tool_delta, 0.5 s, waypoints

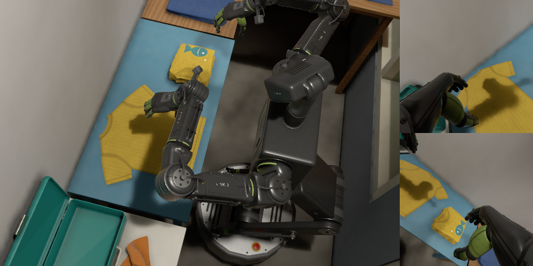R 193 1148 1035, 0 100 0, -99 0 16, 73, tips 15 3 125, 21 90 126, 4 92 125, -12 92 122, -28 95 107. L -40 1204 704, 0 100 0, 96 0 -26, 73, tips 15 -3 125, 21 -90 126, 4 -92 125, -12 -92 122, -28 -95 107. Base. Camera 2234, 6 89 46, 100 -7 0

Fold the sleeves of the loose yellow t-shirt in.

R533549541499500486459t500520500i500479500m500477500r500477500l501484502 L476480508501500513459t500480500i500521500m500523500r500523500l500516502 B500500500
